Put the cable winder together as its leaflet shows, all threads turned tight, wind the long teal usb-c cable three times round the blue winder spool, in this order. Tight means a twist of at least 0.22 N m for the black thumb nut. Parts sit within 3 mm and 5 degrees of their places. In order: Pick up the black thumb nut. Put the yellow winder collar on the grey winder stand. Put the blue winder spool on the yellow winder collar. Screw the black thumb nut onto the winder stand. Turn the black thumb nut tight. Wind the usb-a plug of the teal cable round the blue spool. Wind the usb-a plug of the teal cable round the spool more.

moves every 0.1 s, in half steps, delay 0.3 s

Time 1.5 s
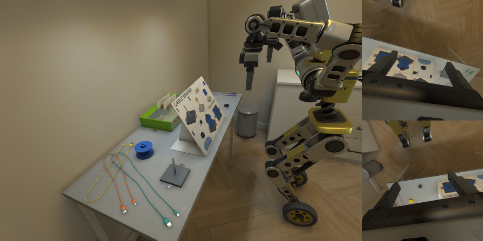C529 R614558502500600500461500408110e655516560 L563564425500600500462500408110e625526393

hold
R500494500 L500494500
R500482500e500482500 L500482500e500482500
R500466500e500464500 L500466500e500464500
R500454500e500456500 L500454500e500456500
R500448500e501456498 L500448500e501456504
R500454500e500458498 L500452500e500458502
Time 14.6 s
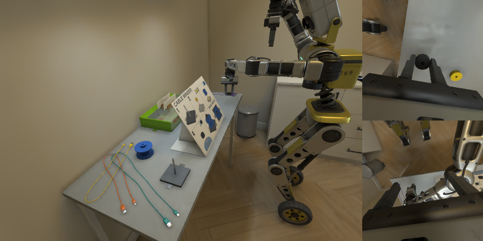C529 R614539502500600500461500408110e655497560 L575623551499600501407499538032e587560480

hold
L500500500
hold
hold
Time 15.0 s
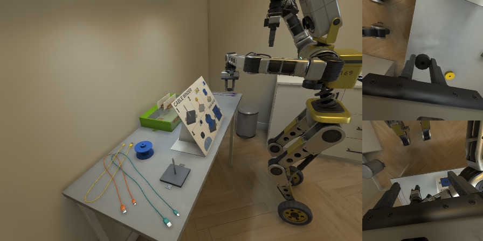C529 R614539502500600500461500408110e655497560 L573613542500600501407500538032e582554470

B500500505
B500500514
B501500524
R500500498 L498500498 B501500534
L498500498 B501500543
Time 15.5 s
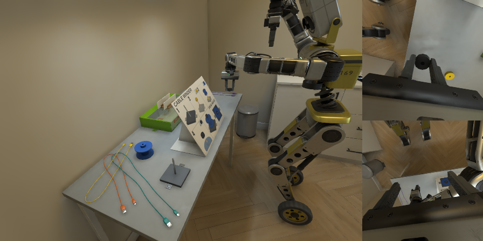C529 R614539502500600500462500408110e655497560 L573613542500600500407500538032e582554470

L500500498500498500500 B501500550
B501500557
L500500498 B501500564
R500500498 B501500570
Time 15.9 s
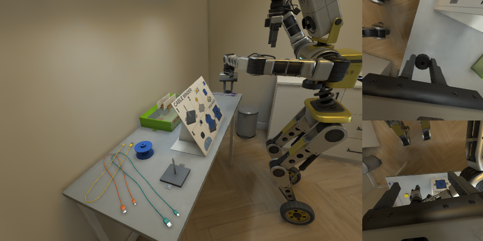C529 R613539495500600500471500404110e647497557 L567613531500600500404500528032e584554460

B502500574
B502500576
B502500578
B501500579
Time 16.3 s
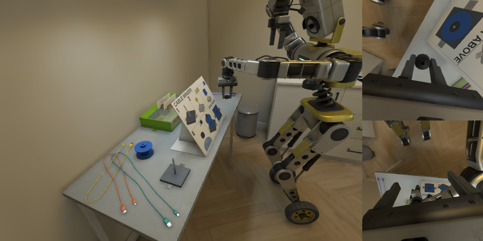C529 R612539481500600500490500400110e634497549 L561613507500600500400500508032e590554441

B501500578
B502501575
B502500572
B501500567
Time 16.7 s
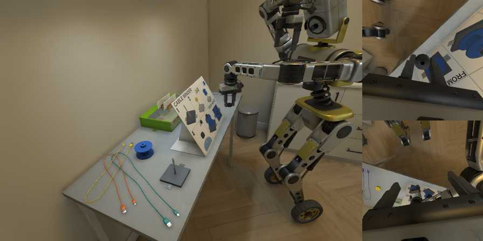C529 R614539465500600500515500401110e619497535 L558613478500600500401500484032e603554421

B501500562
B501500555
B501500547
R499500502 L499500502 B501500539
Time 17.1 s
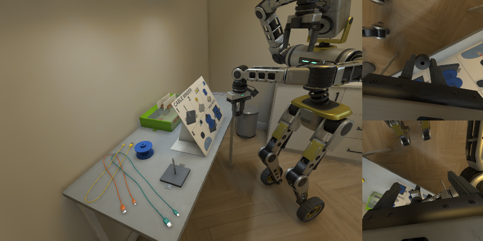C529 R620539450500600500536500407110e609497520 L563613450500600500407500462032e619554405

B501500530
B501500521
R499500502 L499500502 B500500511
hold
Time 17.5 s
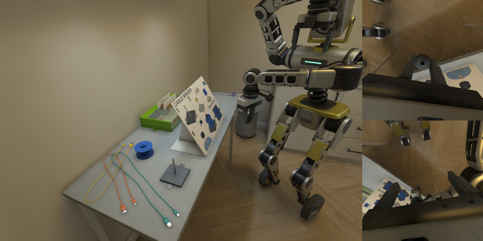C529 R626539441500600500550500413110e605497509 L569613433500600500414500449032e632554397

hold
hold
L500500500
hold
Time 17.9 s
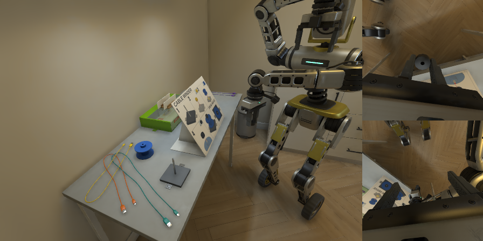C529 R628539439500600500553500415110e604497506 L571613429500600500416500445032e635554395

hold
R488514522500506500460
R476528545500512500460
R464540564500516500460
R459548576500520500500e465510581
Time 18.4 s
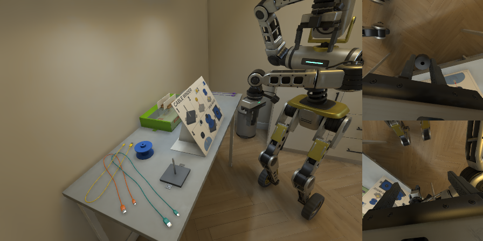C529 R628539439500600500553500415110e604497506 L571613429500600500416500445032e635554395

R455552580500524500500e470514591
R455552583500526500500e471522589
R455552583500526500500e475528588
R456552582500526500500e481534587
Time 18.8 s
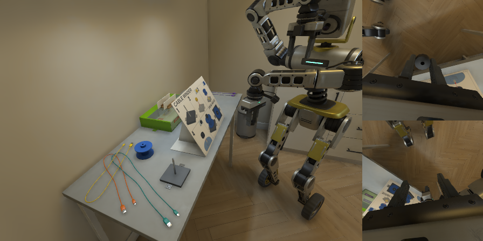C529 R621547452500600500543500410066e596499520 L571613429500600500416500445032e635554395

R456552582501528501500e484540587
R455550580501530501500e488546586
R455550580500530500500e489554587
R456552582501530499500e485572586
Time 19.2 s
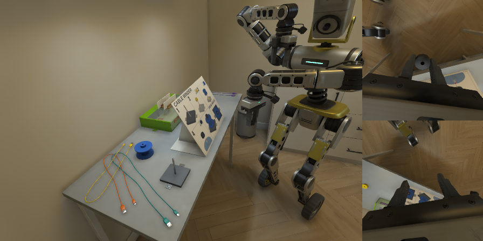C529 R611559471500600499524499403066e590505541 L571613429500600500416500445032e635554395

R456552582503530500500e488586583
R454552582501532501500e500592584
R454552582501532501500
R455550583501532501500
